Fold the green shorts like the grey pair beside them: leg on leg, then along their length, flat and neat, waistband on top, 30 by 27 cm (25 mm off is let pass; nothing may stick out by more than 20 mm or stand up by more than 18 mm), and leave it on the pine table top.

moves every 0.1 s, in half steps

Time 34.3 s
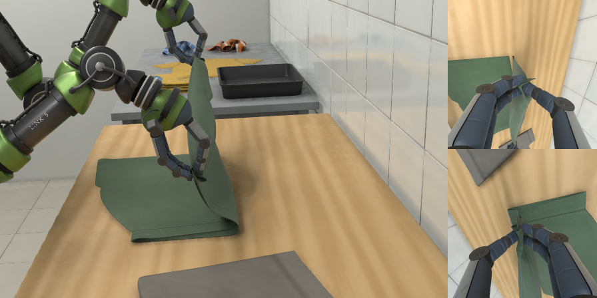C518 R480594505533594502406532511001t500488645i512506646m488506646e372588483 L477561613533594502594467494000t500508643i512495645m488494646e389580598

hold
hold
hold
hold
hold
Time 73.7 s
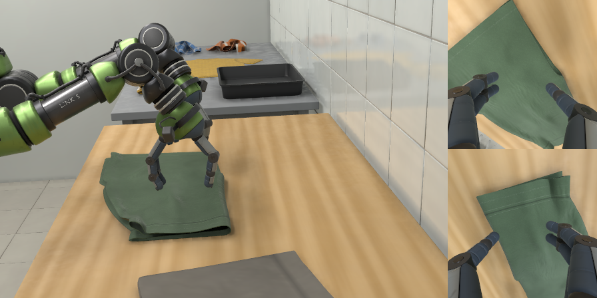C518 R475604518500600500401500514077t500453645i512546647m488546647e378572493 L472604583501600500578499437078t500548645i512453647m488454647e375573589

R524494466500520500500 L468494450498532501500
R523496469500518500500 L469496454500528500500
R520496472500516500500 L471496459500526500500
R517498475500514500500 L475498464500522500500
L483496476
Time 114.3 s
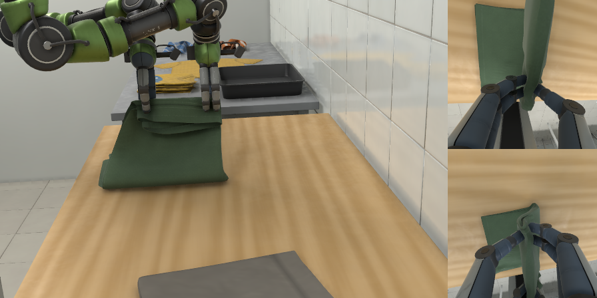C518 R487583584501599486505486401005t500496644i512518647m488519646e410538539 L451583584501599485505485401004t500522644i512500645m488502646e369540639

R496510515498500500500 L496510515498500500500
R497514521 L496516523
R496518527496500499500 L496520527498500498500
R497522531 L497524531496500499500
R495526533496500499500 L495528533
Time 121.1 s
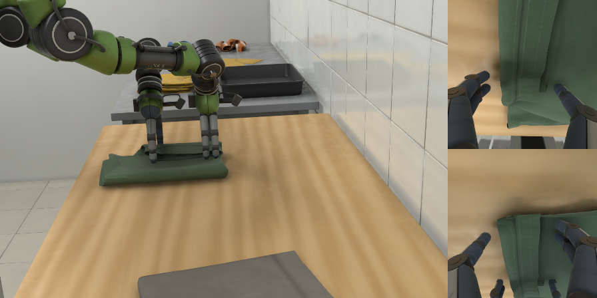C518 R484617610500600497506497400106t500438645i512561646m488561646e416535547 L450617608500600498506498400106t500562645i512439647m488439647e366540639

R497502507510500500500 L499502506510500500500
R496500515 L498500514
R498500523 L498500523
R496498527 L496500527
R496498527 L496500527
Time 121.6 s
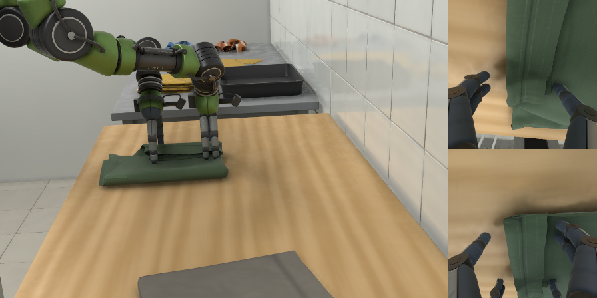C518 R484617613500600502506502400106t500438645i512561646m488561646e417535548 L450618611500600502506502400106t500562645i512439647m488439647e366540639

R496500527 L496500527
R498498527 L496498527
R498498527 L498498527
R496498527 L498498527
R496500527 L498500527
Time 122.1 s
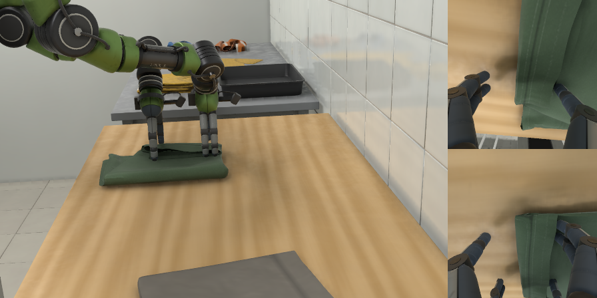C518 R483617618500600502506502400106t500438645i512561646m488561646e419534551 L449618617500600502506502400107t500562645i512439647m488439647e365540639

R498498527 L496500527
R498498527 L496500527
R498498527 L496498527
R496500527 L498498527
R496498527 L498498527
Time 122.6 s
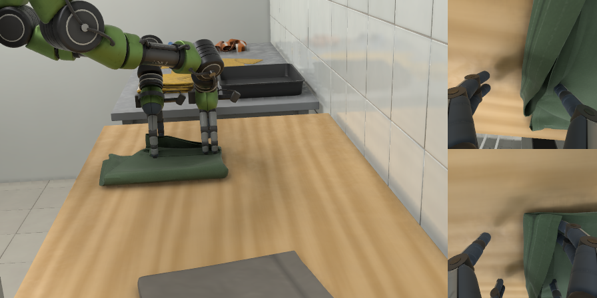C518 R483617624500600502506502400106t500438645i512561646m488561646e421532554 L449618622500600502506502400107t500562645i512439647m488439647e364540639

R496498527 L498500527
R496498527 L498500527
R498498525 L498500525
R499498518 L497498517
hold
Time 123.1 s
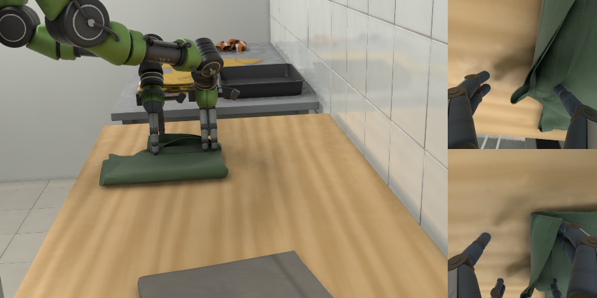C518 R483617629500600502506502400106t500438645i512561646m488561646e423531558 L449618628500600502506502400107t500562645i512439647m488439647e364540638

Lt500499501
L498500500
hold
Lt500499500
Ri500499501
hold
R500500498
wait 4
R498498498i500499500 Lt500500499
hold
R498498502 L499498504
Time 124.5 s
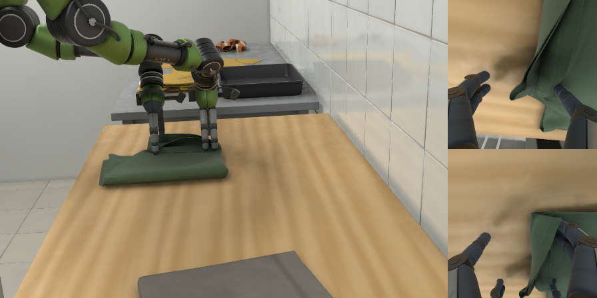C518 R483617629500600502506502400106t500438645i512561647m488561646e423531558 L449618628500600502506502400106t500562645i512439647m488439647e364540638

R497500509i500500499 L500498510
R496500515 L499498516
R497498521 L499500520
R498498523 L498500523t500500501
R496498525 L498500525
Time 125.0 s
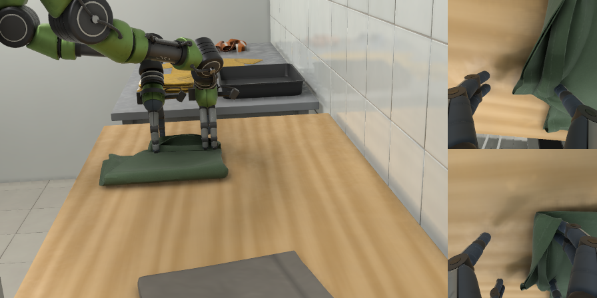C518 R483617633500600502506502400106t500438645i512561646m488561646e424529560 L449618631500600502506502400106t500562645i512439647m488439647e365540638

R496500525 L496500527
R496498529 L496498529
R496498529i500500501 L497498531
R495500529 L497498531
R496500529 L497500531
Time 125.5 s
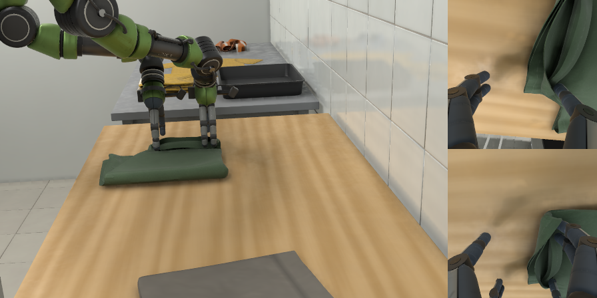C518 R482617638500600502506502400106t500438645i512561647m488561646e427527565 L448618637500600502506502400107t500562646i512439647m488439647e365540638

R495500529 L498500529
R495498529 L498500529
R496498527 L498500527
R496498525 L496500525
R498498523 L498498523
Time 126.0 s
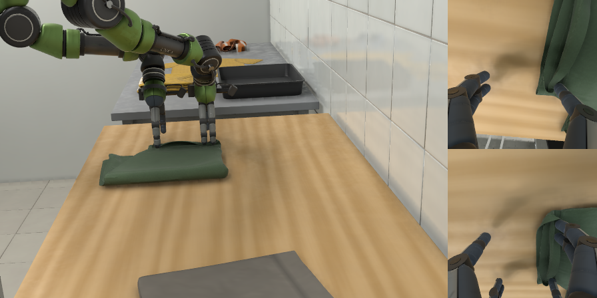C518 R482617644500600502506502400106t500438645i512561647m488561646e429523570 L448618643500600502506502400107t500562646i512439647m488439647e366540638

R497500519 L497498521
R497500517 L499498518
hold
R499498504
L498500500
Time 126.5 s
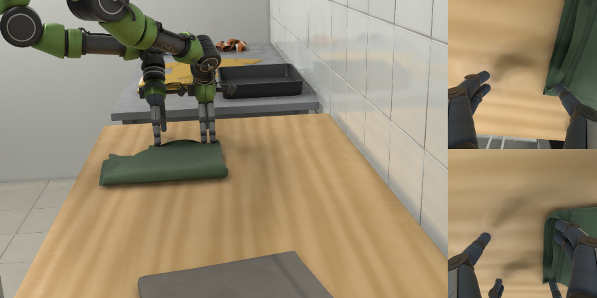C518 R482618648500600502506502400106t500438645i512561647m488561646e431520573 L448618647500600502506502400107t500563646i512439647m488439647e367540638

hold
hold
R498498500i500500499 L498500502
R497498505 L497500505t500499500
R497498509i500499499 L497500509
R498500511 L498500511
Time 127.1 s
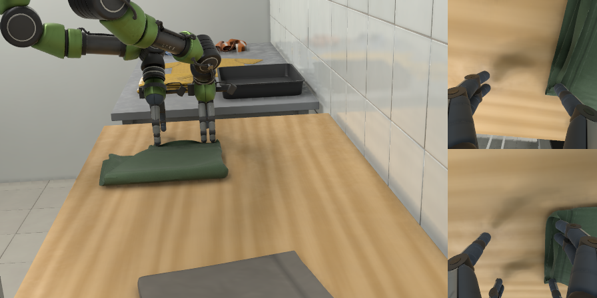C518 R481618649500600502506502400106t500438645i512561646m488561646e432520574 L448618648500600502506502400106t500562646i512439647m488439647e367540638

R498500511500502498500i500499500 L498500512
R496500513 L498500514
R496498513i500500501 L498500514
R494498513 L499500516
R496498515i500499501 L499500516
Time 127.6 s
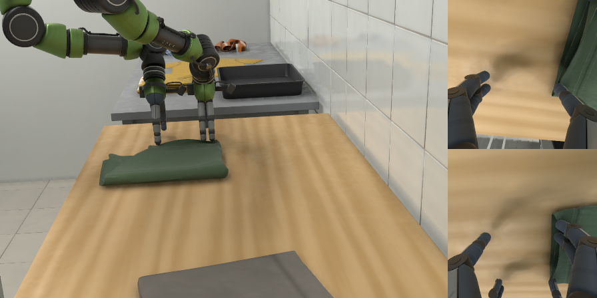C518 R481618652500600501505501400107t500438645i512562646m488561646e433517578 L448618651500600502506502400106t500562646i512439647m488439647e368540639

R496500515 L496500515
R496500513 L496500515
R498498511 L496500513
R497496509e523458531 L498500511
R497496505e521464527 L497500509
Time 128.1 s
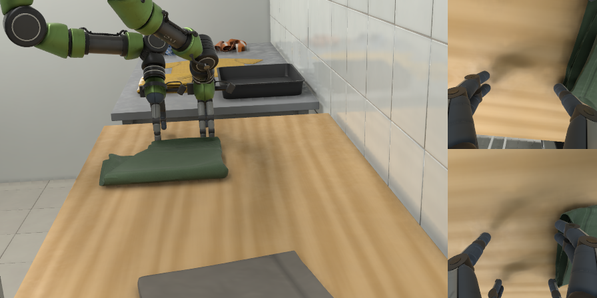C518 R481618655500600501505501400106t500438645i512561647m488561646e437510584 L448619654500600502506502400106t500562646i512439647m488439647e369540639

Re513476518
R496496499
hold
hold
hold
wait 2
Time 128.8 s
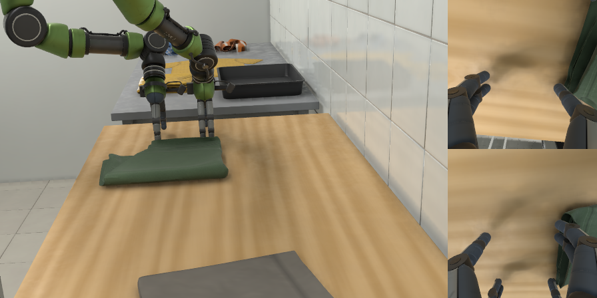C518 R481618655500600501505501400106t500438645i512561647m488561646e439507586 L447619655500600502506502400106t500562646i512439647m488439647e369540639

R500488500502500500500e484530478 L500488498500502498500
R500478500e467556459 L500478498
R499470496 L499470496
R499468492500498500500 L499470494
R498470490 L501472494
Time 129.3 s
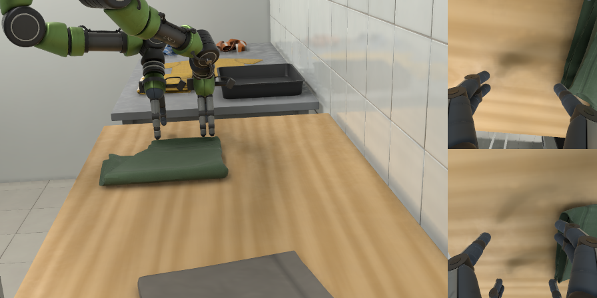C518 R481615655500600502505502400106t500438645i512561647m488561646e433515579 L448615655501600502505502400106t500562646i512439647m488439647e368540639

R498476490 L501478492
R500484488 L502486489
R501490484 L501492484
R502496475 L500496474
R503496467 L501496465
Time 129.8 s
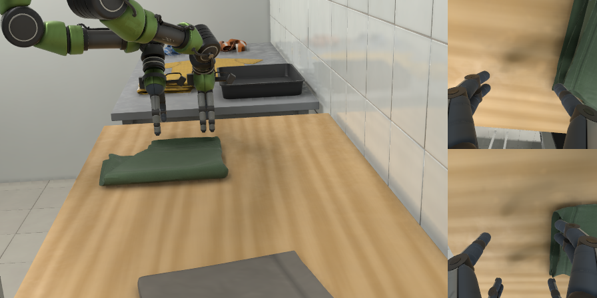C518 R481612653500600502506502400106t500438645i512561647m488561646e430520575 L448612652500600502505502400106t500562646i512439647m488439647e367540638

R504496463 L500496462
R505496465 L500498464
R502500473 L500500472
R501502484 L499502482
R501508492 L501506492
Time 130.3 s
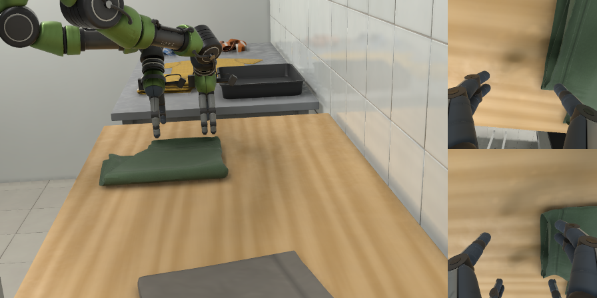C518 R482612647500600502506502400106t500438645i512561647m488561646e428524570 L448612646500600502505502400106t500562646i512439647m488439647e366540638

R501512496 L499512496
R500516500 L500516500
R500518500 L498518502
R499516506 L497516505
R498512511 L497516509
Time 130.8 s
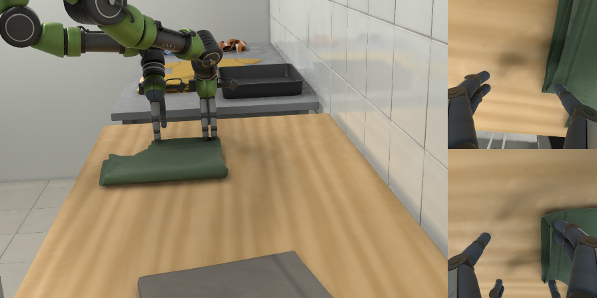C518 R483615647500600502506502400106t500438645i512561647m488561646e430522572 L448615646500600502505502400106t500562646i512439647m488439647e366540638

R497512517 L498512512
R497510519 L497512517
R497510519 L497510517
R497508517 L498510514
R496508515 L498508511
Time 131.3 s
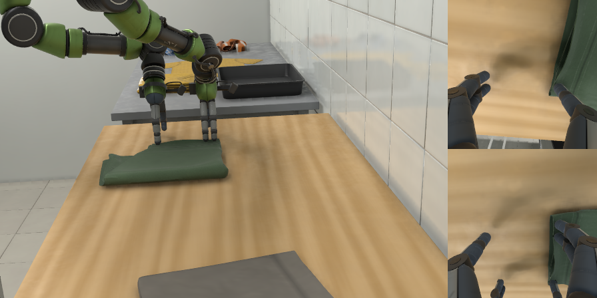C518 R482618651500600502506502400106t500438645i512561647m488561646e435515578 L448618650501600502505502400106t500562646i512439647m488439647e368540639

R497506509e543430552 L497508509
Re535442541
hold
hold
hold
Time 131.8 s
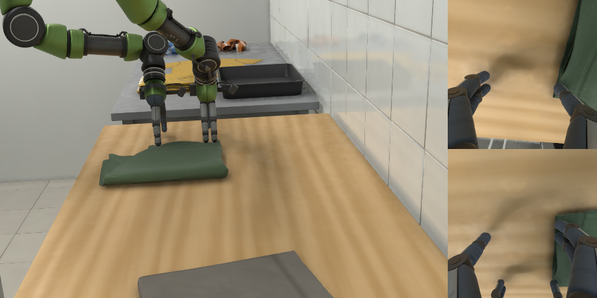C518 R483619653500600502506502400106t500438645i512561647m488561646e440506585 L448619651501600502505502400106t500562646i512439647m488439647e368540639

hold
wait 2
R497498496
R497498494 L500500498
R495500493 L500502498
hold
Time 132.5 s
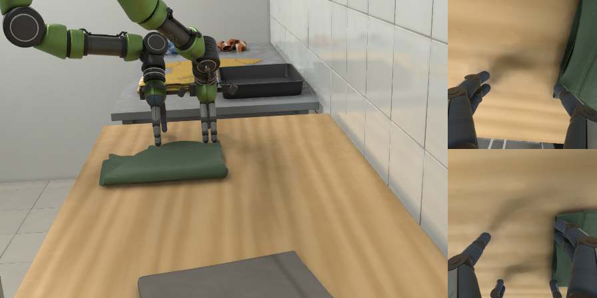C518 R482619652500600502506502400106t500438645i512561647m488561646e441505586 L448620651501600502505502400106t500562646i512439647m488439647e368540639

hold
Ri500501500
Lt500501500
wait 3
R499498496e502502500 L498502498
R499502496e502504500 L498504498
R497504496e502506500 L498506498t500499500
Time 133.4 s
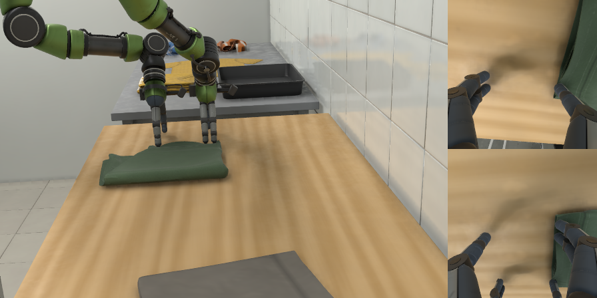C518 R482619652500600502506502400106t500438645i512561647m488561646e441505586 L448620651501600502505502400107t500563646i512439647m488439647e368540639

R498504498e500508500
Re500506498
hold
hold
hold
R497492496i500499499e500496498 L500496498e502492502
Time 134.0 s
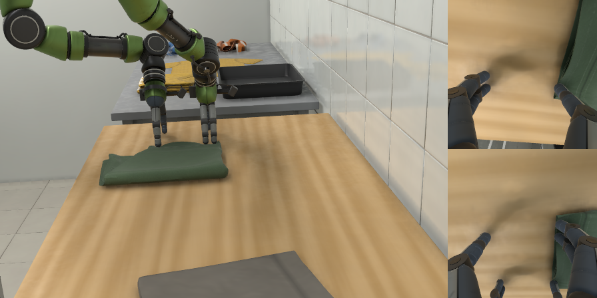C518 R482620652500600501506501400107t500438645i512562647m488561646e441505587 L448620651501600501505501400107t500563645i512439647m488439647e368541639

R497478496e500482498 L500482498e502478502
R497458496i500499500e507452505 L500462498e502462502
R497440496e517420516 L500444498e500450500
R497430496e514416514 L498432498e500444500
R497430496e509426509 L498434498e500442500
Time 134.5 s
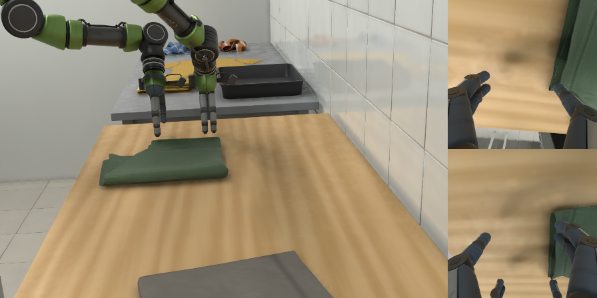C518 R482611652500600502506502400106t500438645i512561647m488561646e443495588 L448611651501600502505502400106t500562645i512439647m488439647e368534639

R497438494e502440500 L498440498e502440502
R497454494i500501500e483482480 L498456498e507446503
R497472496e482500478
Re487510484 L500488498
hold
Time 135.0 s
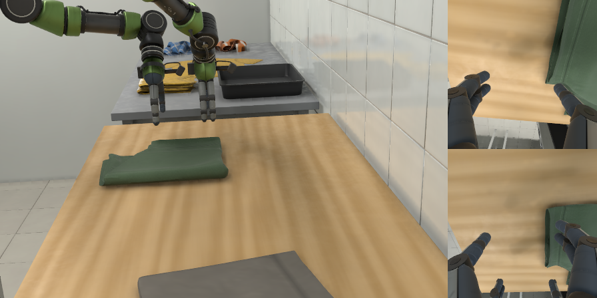C518 R482604652500600502506502400106t500438645i512561647m488561646e441489586 L448605651501600502505502400106t500562645i512439647m488439647e368525639

hold
hold
hold
R497496496 L488494488
L476492475
L464488465
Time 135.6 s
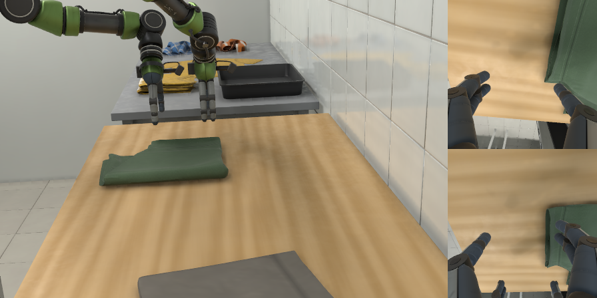C518 R482604652500600502506502400106t500438645i512561647m488561646e441489587 L447604650501600502505502400106t500562645i512439647m488439647e367525638

L457486458
L450484453
L445484448
L443482444
L442482442
